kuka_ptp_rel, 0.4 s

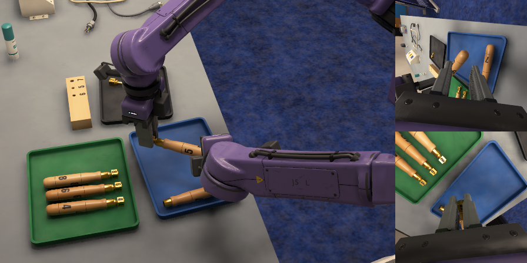R joints 129 14 17 68 -3 -80 -101, 610 -266 114, -4 -4 -100, -69 -72 6, 13. L joints 109 4 55 66 15 -60 21, 535 -143 135, -20 -76 -62, 16 60 -78, 34. Torso joints 686. Camera 901 636 976, -30 -68 -67, -91 41 -1

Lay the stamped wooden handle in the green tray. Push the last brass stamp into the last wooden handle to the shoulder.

R: PTP_REL {A1 -1.43, A2 -1.29, A3 -3.17, A4 -2.89, A5 4.69, A6 -0.03, A7 13.07}
R: GRIP(0.0)
L: PTP_REL {A1 5.15, A2 -2.05, A3 -3.90, A4 0.40, A5 -1.91, A6 -3.25, A7 5.48}
